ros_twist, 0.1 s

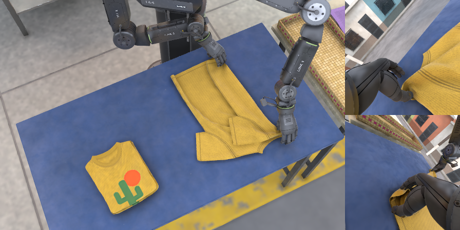R 103 199 806, 2 -1 -100, 33 95 0, 46, tips 13 11 105, 18 69 105, 3 69 105, -11 68 102, -23 70 91. L 414 506 806, 3 1 -100, -92 -39 -3, 45, tips 12 -10 104, 17 -68 106, 4 -68 105, -11 -68 102, -23 -69 92. Base. Camera 1095 270 2268, -42 -12 -90, -20 98 -4

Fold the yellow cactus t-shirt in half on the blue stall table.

right_twist: {linear: {x: -0.011, y: -0.014, z: -0.004}, angular: {x: 0.03, y: 0.06, z: -0.12}}
right_gripper: {position: 0.045}
right_thumb: {thumb_x: 0.000, thumb_y: 0.000, thumb_z: 0.000}
right_index: {index_x: 0.000, index_y: 0.000, index_z: 0.000}
right_middle: {middle_x: 0.000, middle_y: 0.000, middle_z: 0.000}
right_ring: {ring_x: 0.000, ring_y: 0.000, ring_z: 0.000}
right_little: {little_x: 0.000, little_y: 0.000, little_z: 0.000}
left_twist: {linear: {x: 0.015, y: 0.010, z: 0.001}, angular: {x: 0.00, y: 0.00, z: 0.00}}
left_gripper: {position: 0.045}
left_thumb: {thumb_x: 0.000, thumb_y: 0.000, thumb_z: 0.000}
left_index: {index_x: 0.000, index_y: 0.000, index_z: 0.000}
left_middle: {middle_x: 0.000, middle_y: 0.000, middle_z: 0.000}
left_ring: {ring_x: 0.000, ring_y: 0.000, ring_z: 0.000}
left_little: {little_x: 0.000, little_y: 0.000, little_z: 0.000}
cmd_vel: {linear: {x: 0.000, y: 0.000}, angular: {z: 0.00}}
